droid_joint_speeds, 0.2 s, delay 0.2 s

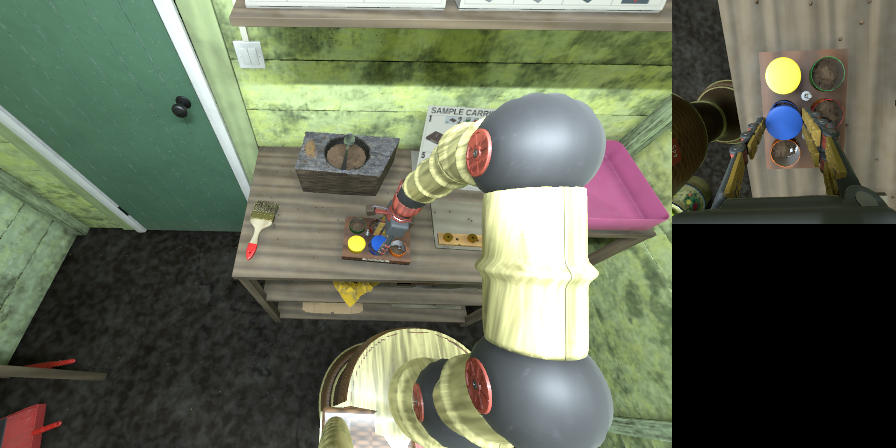R joints -2 5 45 104 21 26 76, 470 59 880, 1 16 -99, 100 -6 0, 59. Torso joints 244. Base. Head 2 60. Camera 44 194 1719, 50 1 -86, 3 -100 0

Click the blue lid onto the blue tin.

[-0.04, 0.03, 0.00, -0.03, 0.01, -0.02, 0.02, 0.66, 0.000, 0.000, 0.000, 0.00, 0.00, 0.00]
